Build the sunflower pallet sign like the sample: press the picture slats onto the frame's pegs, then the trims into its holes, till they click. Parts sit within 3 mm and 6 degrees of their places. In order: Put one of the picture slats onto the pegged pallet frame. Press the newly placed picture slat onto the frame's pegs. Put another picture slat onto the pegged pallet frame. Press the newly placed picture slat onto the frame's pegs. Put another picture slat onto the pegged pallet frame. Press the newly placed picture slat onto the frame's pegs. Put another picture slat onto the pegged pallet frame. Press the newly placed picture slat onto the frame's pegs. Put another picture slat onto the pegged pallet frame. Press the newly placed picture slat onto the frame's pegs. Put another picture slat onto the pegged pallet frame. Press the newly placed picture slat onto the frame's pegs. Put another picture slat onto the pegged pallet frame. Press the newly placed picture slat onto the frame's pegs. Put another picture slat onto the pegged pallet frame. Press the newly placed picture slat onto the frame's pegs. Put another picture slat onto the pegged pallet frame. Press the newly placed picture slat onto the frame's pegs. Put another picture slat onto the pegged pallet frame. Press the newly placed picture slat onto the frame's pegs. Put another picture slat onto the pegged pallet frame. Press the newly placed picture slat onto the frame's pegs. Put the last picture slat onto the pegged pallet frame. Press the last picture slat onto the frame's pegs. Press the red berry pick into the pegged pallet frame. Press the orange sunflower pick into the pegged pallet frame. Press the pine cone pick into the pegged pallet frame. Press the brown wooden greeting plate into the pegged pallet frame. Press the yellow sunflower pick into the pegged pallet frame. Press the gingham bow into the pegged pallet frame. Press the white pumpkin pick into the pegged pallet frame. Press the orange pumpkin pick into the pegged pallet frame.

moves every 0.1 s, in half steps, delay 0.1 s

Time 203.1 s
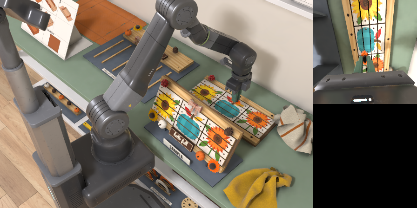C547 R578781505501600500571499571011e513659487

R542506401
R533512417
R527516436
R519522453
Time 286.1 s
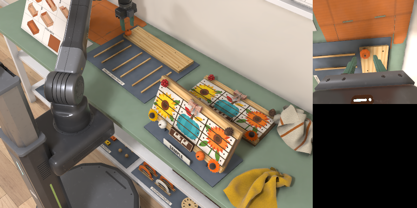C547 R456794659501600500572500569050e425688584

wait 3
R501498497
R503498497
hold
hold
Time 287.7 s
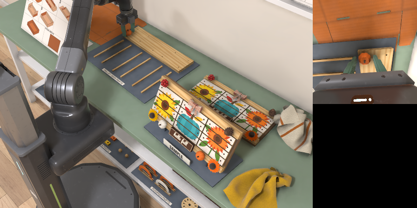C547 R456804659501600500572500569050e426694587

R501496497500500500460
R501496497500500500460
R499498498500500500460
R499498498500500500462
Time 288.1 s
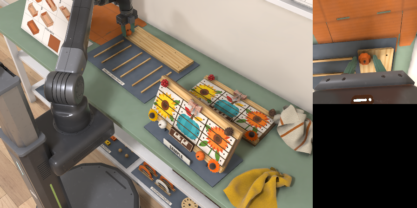C547 R456803659501600499572500569037e426694587

R501496497
R501484497
R501470497
R499458498
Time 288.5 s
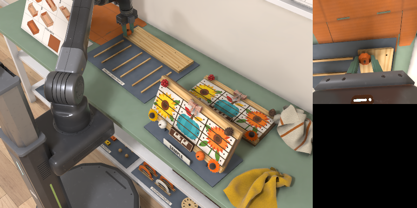C547 R456802659501600499572500569036e426692586

R499452498
R499450498
R501454497
R501472497
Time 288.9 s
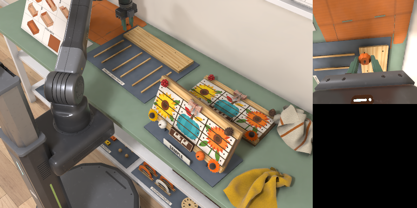C547 R456791659501600499572500569036e425687584

hold
hold
hold
hold
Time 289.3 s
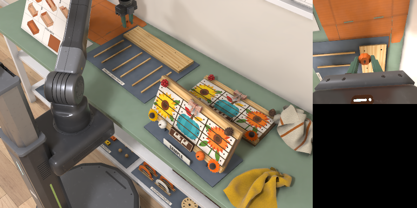C547 R456790659501600499572500569036e425687583

R509482482
R522468466
R537468443
R551478425
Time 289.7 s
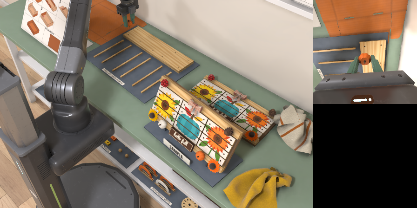C547 R461785652501600500572500569036e428680579

R562486414
R564492409
R563496407
R565498406
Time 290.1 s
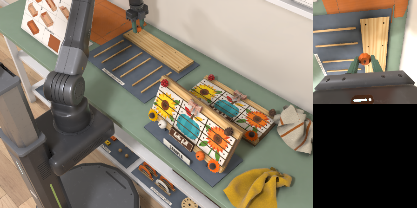C547 R475783634501600500572500569036e435671569

R565498406
R565498406
R565498406498498501500
R565498408
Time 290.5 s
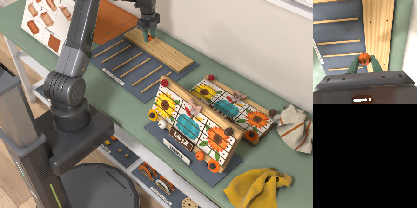C547 R489783614500600500572500570036e443665560

R564498409
R563498407
R565498406
R565500406
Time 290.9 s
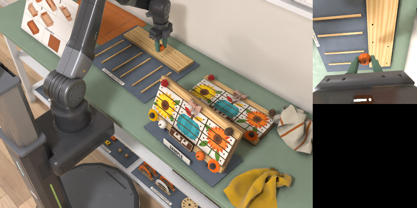C547 R504783594500600499572500570036e451662550

R564498409
R563498407
R564498409
R564500409
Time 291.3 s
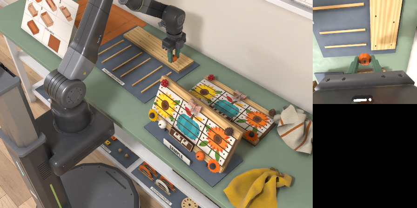C547 R518783574500600499572500570036e460660541

R564500409500498500500
R563500407
R563498407
R564498409
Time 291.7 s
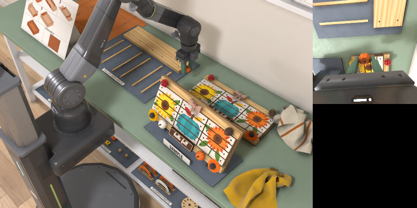C547 R532784554500600500571500570036e469661532

R564498409
R564498409
R562498410
R562498410497498499500
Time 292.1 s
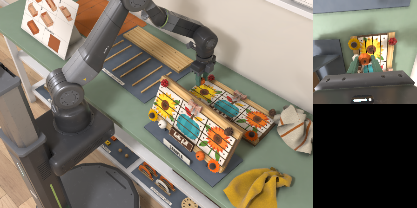C547 R547784535500600500571500571036e478664522

R564498409
R562500410
R562498410
R562498410
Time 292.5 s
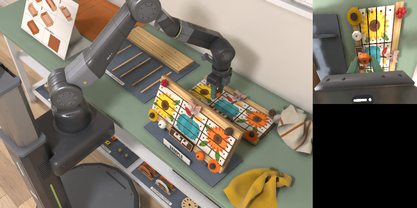C547 R561784515500600499570501571036e486670513

R562502410
R561508412
R550512426
R537516443
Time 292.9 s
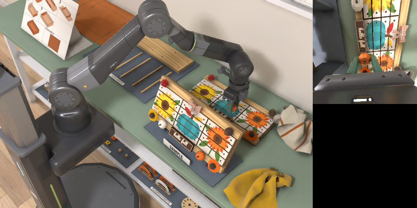C547 R574785497500600499570501571036e495678503

R525522460
R518526472
R511532482
R506534489
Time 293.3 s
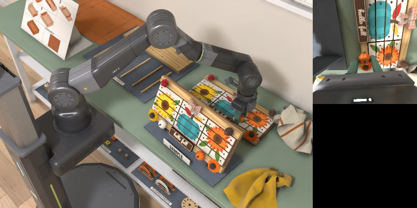C547 R579792490500600499570501571036e500685500

R500530496
R497520499
R496510502
R498504501
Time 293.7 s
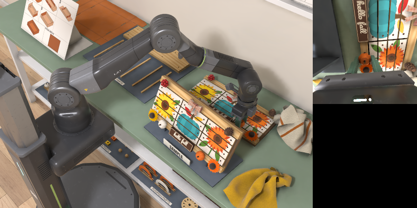C547 R580797489500600499570501571036e502688500

hold
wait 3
R496498502
R495498503
R495498503
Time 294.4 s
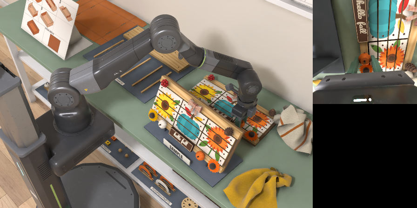C547 R580797489500600499570501571036e502688500

hold
hold
R497504499
R497510499
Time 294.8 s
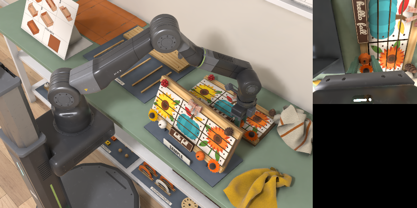C547 R579798490500600499570501571036e502688500

R497512499
R498510501
R498510501
R497508499
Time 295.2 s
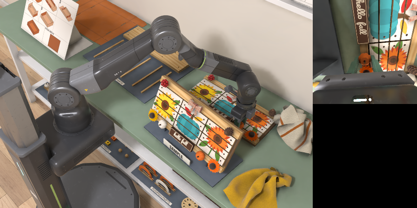C547 R579800490500600499570501571036e503690500

R497504499
hold
hold
R496504502
R496510502
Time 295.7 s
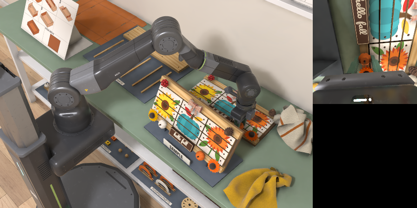C547 R579801489500600499570501571036e503690500

R498512501
R497516499
R497522499
R497524499
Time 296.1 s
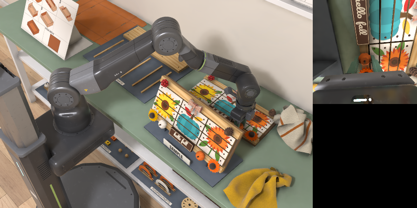C547 R579802489500600499570501571036e504691500

R498516501
R498508501
R498502501
R498496501
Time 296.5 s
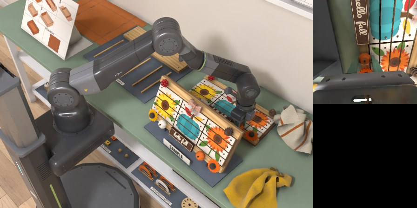C547 R579802489500600498570501571036e504691500

R498494501
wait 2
R497496499
R497498499500500500510
hold
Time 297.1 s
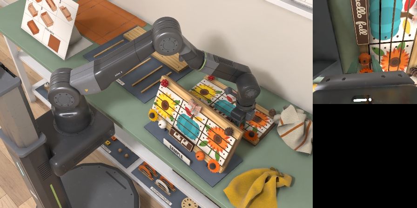C547 R579802489500600498570501571036e504691500

hold
hold
R498494501
R498470501
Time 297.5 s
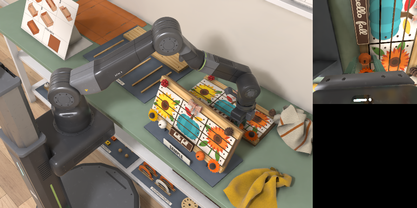C547 R579802489500600498570501571046e504691500

R496442502
R493430508
R488434517500500500534
R483446530
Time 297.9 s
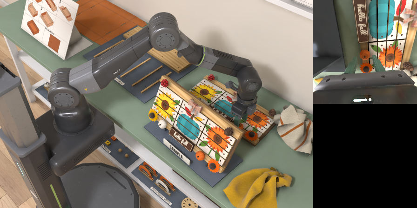C547 R579791491500600498570501571046e499683501

R478454543
R469462563
R462466579502500499500
R455468589
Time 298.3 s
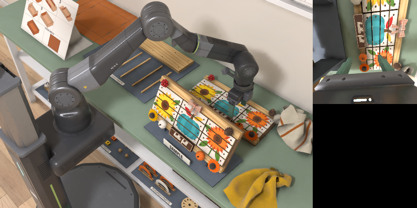C547 R573782502500600498570501571080e492675507

R454468592
R453468594
R453466594
R452466593
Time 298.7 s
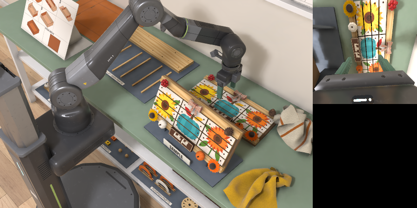C547 R564775522500600499570501571080e483667516

R455468589502498499500
R463474572
R473480552
R485488529
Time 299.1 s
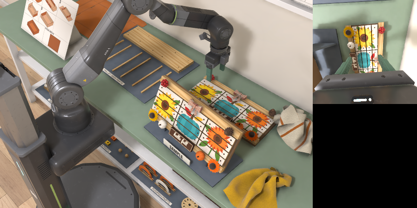C547 R555769539501600499570500572080e476663523

hold
hold
hold
hold
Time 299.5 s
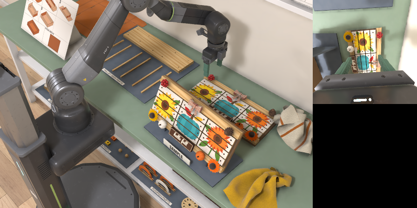C547 R554768542501600500570500572080e476663523

hold
hold
hold
hold
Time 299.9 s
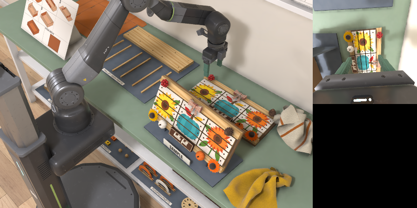C547 R554768542501600500570500572080e476663523

hold
hold
hold
hold
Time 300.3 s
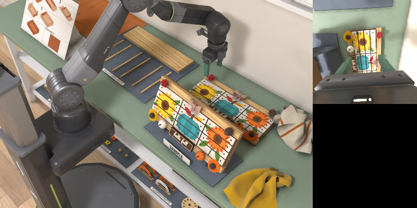C547 R554768542501600500570500572080e476663523

done
